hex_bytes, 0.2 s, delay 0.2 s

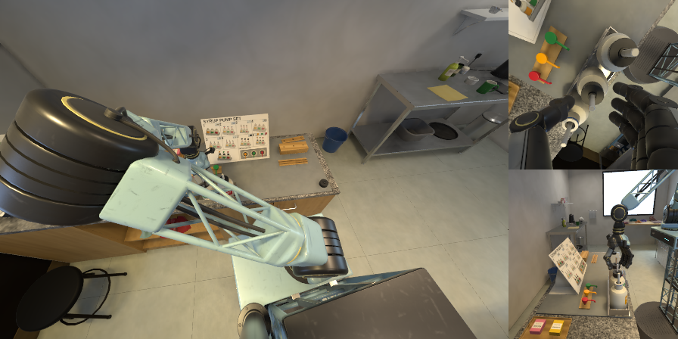R -263 728 474, 0 100 0, 61 0 -79, 65, tips 0 -45 176, 30 42 178, 0 43 178, -30 42 178. Base. Camera 940, 0 81 58, 100 0 0

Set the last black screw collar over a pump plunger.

9EA9627228058086F8946800800800800800800800800800800800800800800800
